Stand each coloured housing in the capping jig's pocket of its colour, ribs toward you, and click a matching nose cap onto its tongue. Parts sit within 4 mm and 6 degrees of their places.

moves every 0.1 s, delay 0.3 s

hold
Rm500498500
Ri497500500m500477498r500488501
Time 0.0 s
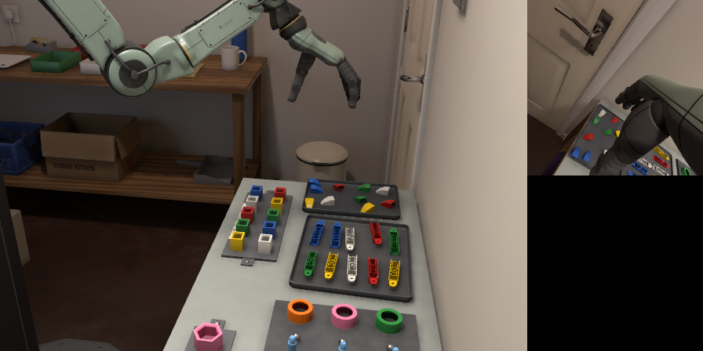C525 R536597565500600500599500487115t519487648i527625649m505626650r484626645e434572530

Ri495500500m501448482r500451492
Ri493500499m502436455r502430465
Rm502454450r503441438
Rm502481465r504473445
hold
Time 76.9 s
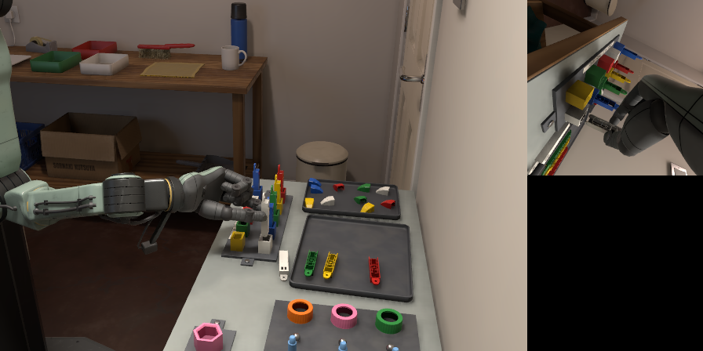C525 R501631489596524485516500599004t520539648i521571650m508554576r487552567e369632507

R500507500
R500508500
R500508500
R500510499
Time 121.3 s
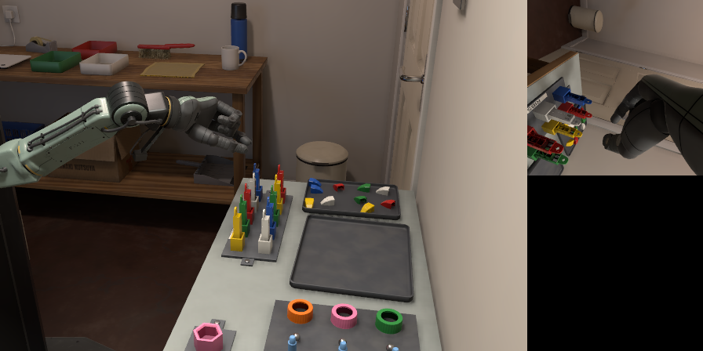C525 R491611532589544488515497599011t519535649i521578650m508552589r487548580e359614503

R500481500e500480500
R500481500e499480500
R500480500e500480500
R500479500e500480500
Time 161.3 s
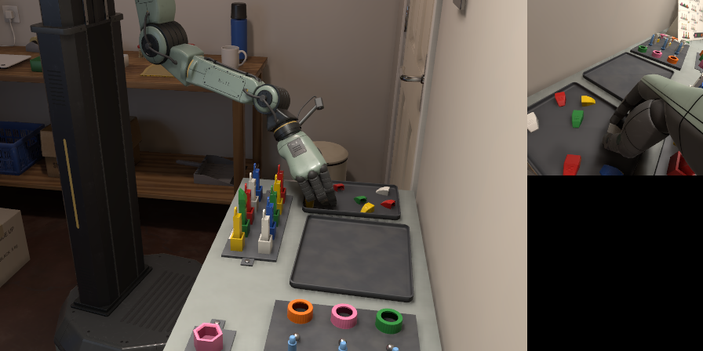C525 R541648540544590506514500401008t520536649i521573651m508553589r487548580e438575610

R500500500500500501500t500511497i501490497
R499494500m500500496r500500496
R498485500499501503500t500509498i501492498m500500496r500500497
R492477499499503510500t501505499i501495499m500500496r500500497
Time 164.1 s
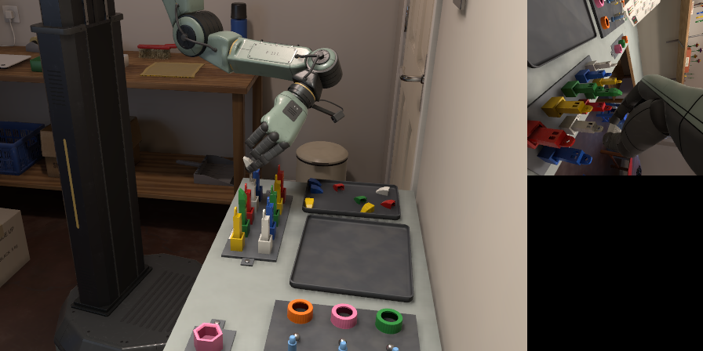C525 R498624530436576507483495402007t520537648i521572650m509554577r487551569e462567599

R502509499
R501510500
R501509501
R501508500
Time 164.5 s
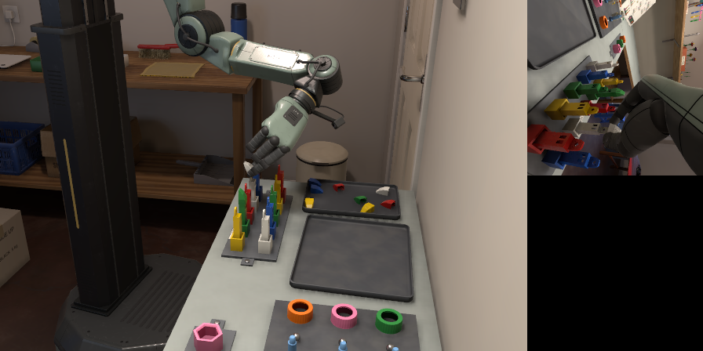C525 R498628530436576506482493402007t520537648i521572650m509554576r487552568e464567598

R501507500
R501503500
Rt502510498i502491498m500500499r500500499
R500500500i501491498
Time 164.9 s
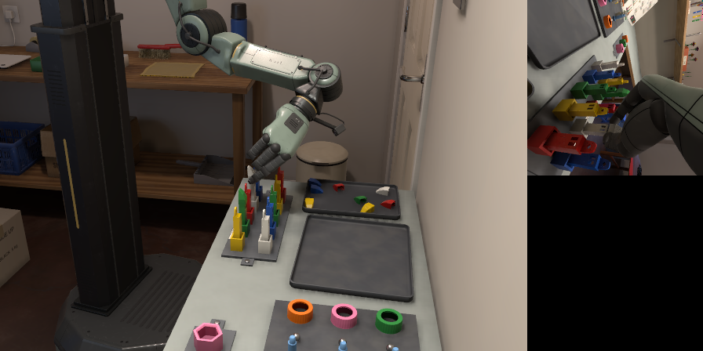C525 R499631530436576506482493402007t520537648i521572650m509554576r487552568e465566597

Rt502509498
hold
hold
R500500500499500499500t501505499i501495499
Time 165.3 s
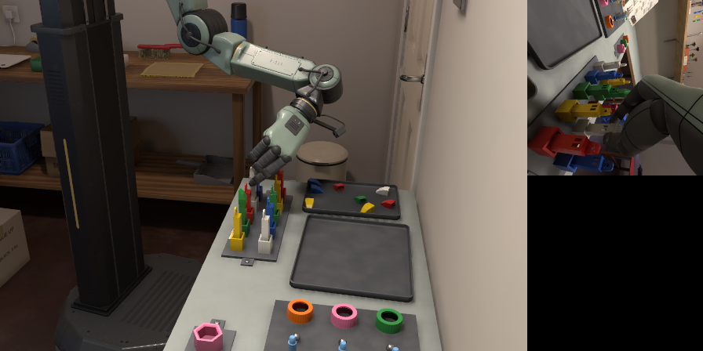C525 R499632530436576506482493402007t520537649i521572650m509554576r487552567e465566597

R500499500499500498500t500501500i500499500
Rt500499500i500501500
R499500500
Rt500499500i500501500
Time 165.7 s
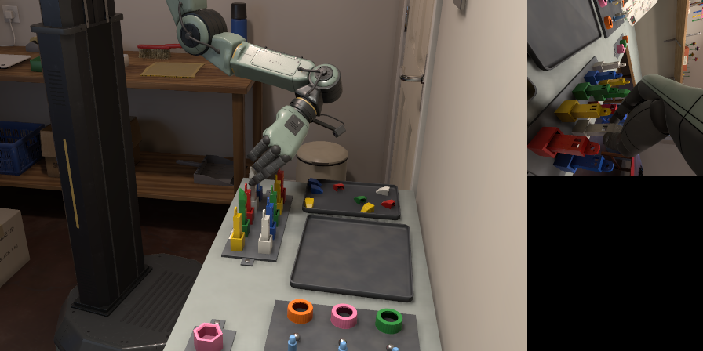C525 R499631530437578506482493402008t520537649i521573651m509554576r487552567e464566598

Rt500499500
Rt500496500i499504500
R501499500i499506499m500500502r500498505
R504492500500499501500i499504499m500498509r500497508
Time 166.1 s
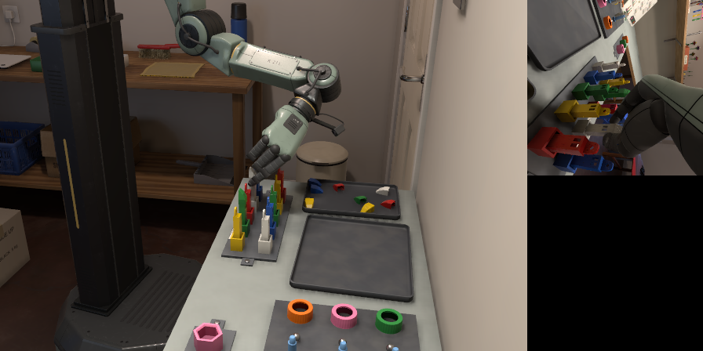C525 R499632530437578506482493402010t520535649i521574651m509554576r487552567e464567598

R507484500501498501500t500501500m500499506r500498509
R509483501500493496500m499499509r500499507
R509485502499487492500m499500506
R508487503500483490500m499500506r500500503
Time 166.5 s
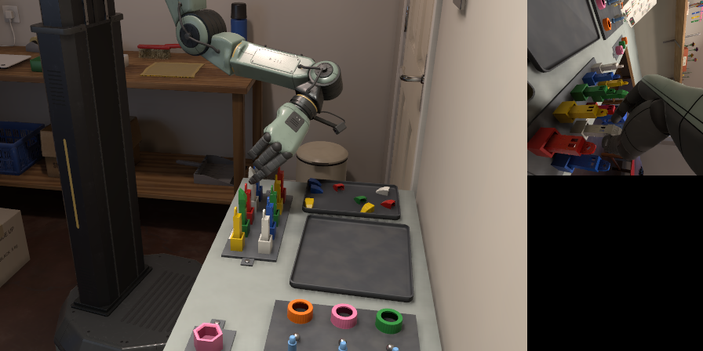C525 R501628530437577505484493402015t520532649i520579650m509552582r487549575e464566598

R509491502501479487500
R510497502502475485500r500500501
R511502502504473483500
R513505502506471482500
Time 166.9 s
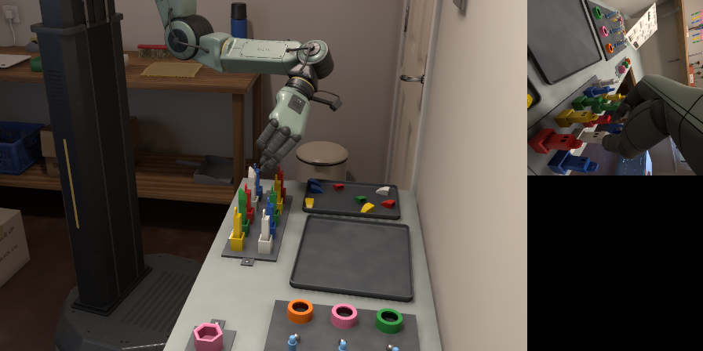C525 R506623530450586491508494401013t520533649i520579650m508552589r487549579e451572605

R513507501507472484500
R512508500508475486500
R511508500508478488500
R511508499509480490500
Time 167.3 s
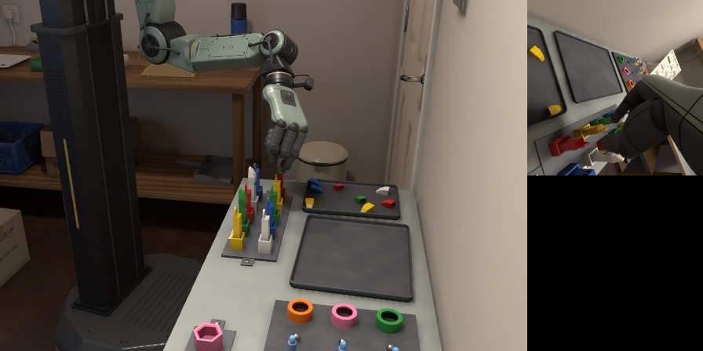C525 R512625531478596484548496412013t520533649i520579650m508552589r487549580e435576612

R511508499510480491500
R511507498510480491500
R511508498511479492500
R513510497513477493500
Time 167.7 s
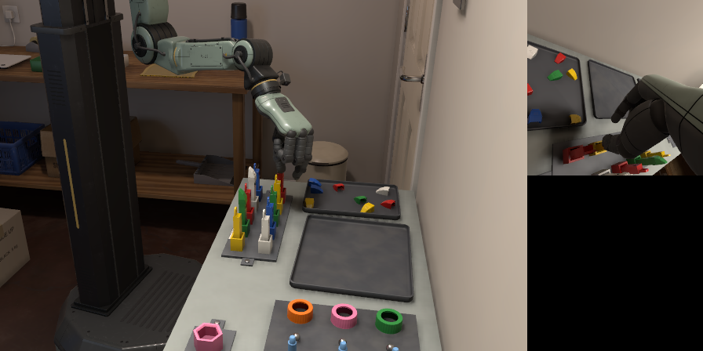C525 R518628531497600493573498432013t520533649i520579650m508552589r487549580e433576612

R515512497514476493500
R514512496513479495500
R512512497511483497500
R511511498510485498500
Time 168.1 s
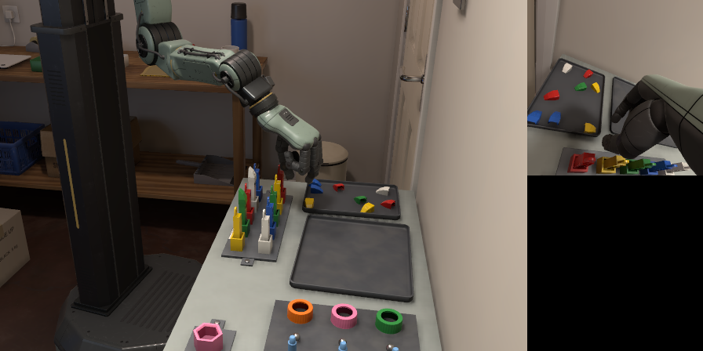C525 R525632531507599513592499461013t520533649i520579650m508552589r487549580e439574600

R510511499509486498500
R509513499508488499500
R507515498506490500500
R505511499504493500500
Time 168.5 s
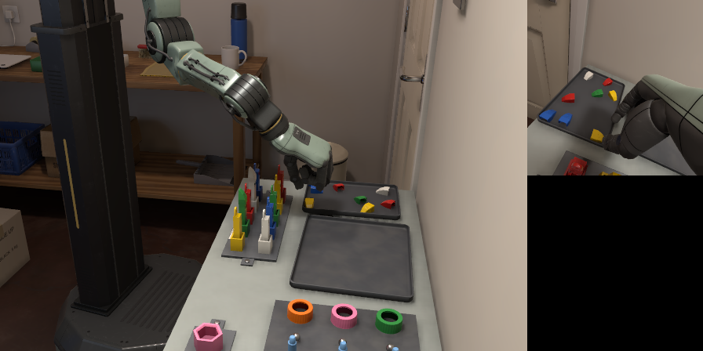C525 R530637531505596529599499485013t520533649i520579650m508552589r487549580e449567584

hold
hold
hold
hold
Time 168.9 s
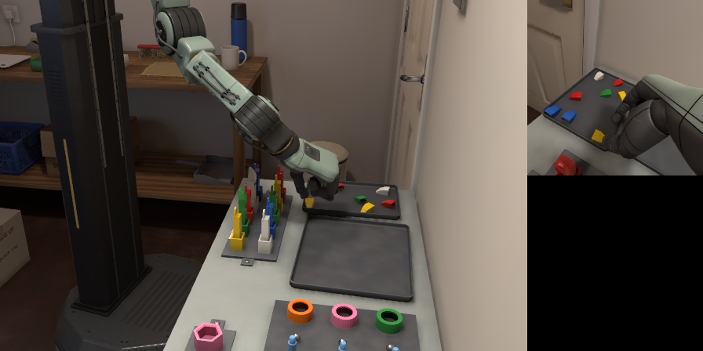C525 R532642531501593536600500496013t520533649i520579650m508552589r487549580e455561574

R500503506503501500500
R500506512507502499500
R500508511506501499500
R500508507504501500500
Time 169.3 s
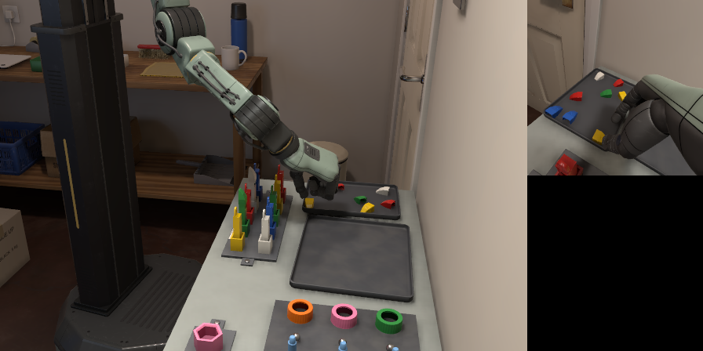C525 R532642532502593538600500495013t520533649i520579650m508552589r487549580e455561575

R504506503
R508503501
R511500500
R511499499
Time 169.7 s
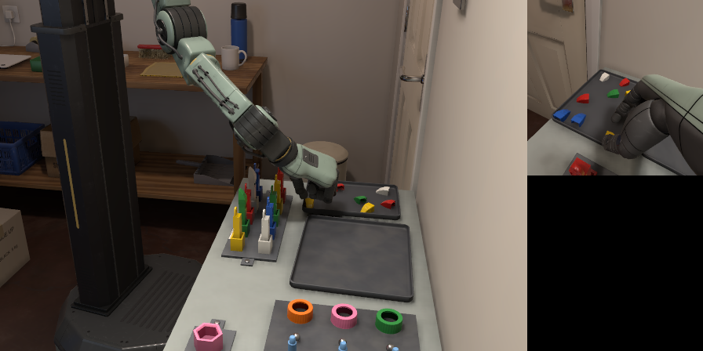C525 R532645536503590544600500493013t520533649i520579650m508552589r487549580e456560573

R510500499
R508500499
R505499499
hold
